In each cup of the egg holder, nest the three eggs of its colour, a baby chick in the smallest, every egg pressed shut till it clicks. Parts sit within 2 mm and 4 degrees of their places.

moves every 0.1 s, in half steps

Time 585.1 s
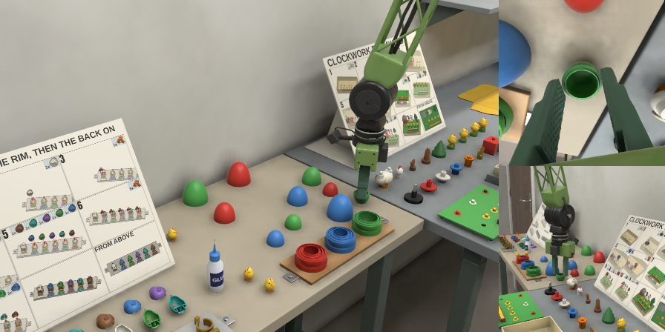C528 R567671540500600500522500598037e607501522

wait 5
R500500500500500500490
hold
R500500500500500500494
hold
R500498500
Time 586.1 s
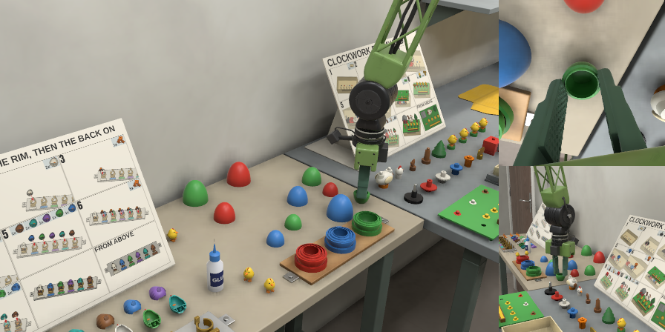C528 R567671540500600500522500598032e607501522

R500494500500500500495
R500484500
R500474500
R499462490
R498450476
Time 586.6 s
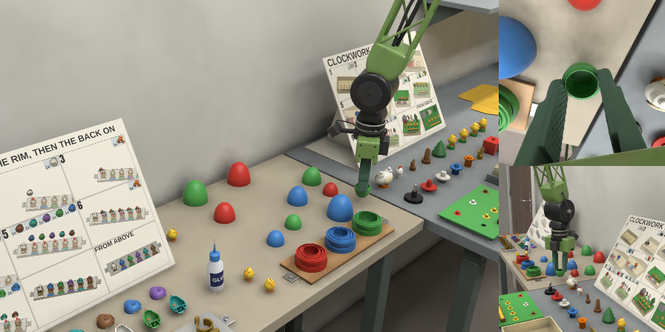C528 R567665540500600500522500598032e611497520

R495448456
R494462434
R493478420
R493490414
R493498420
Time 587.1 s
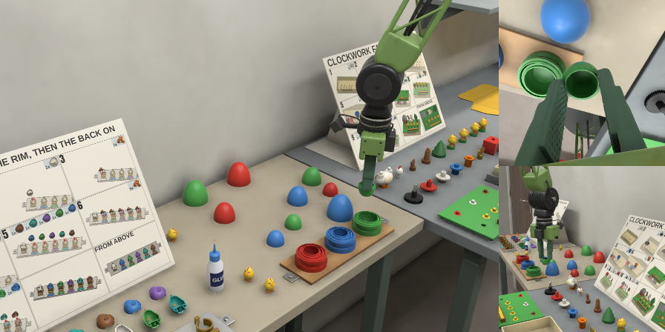C528 R565656522500600500522500598032e617491505

R496502434
R497500452
R498500470
R499500484
hold
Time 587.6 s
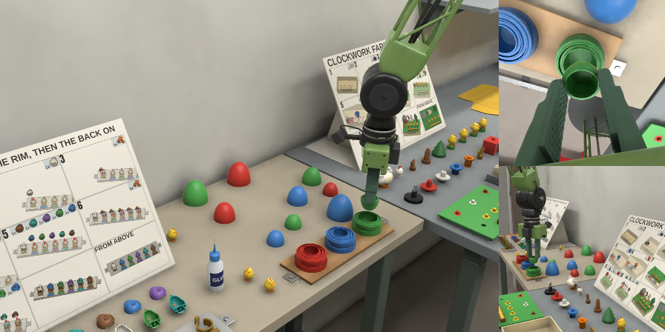C528 R565656510500600500522500598032e616490498

hold
hold
R500510500
R500522500
R498532500
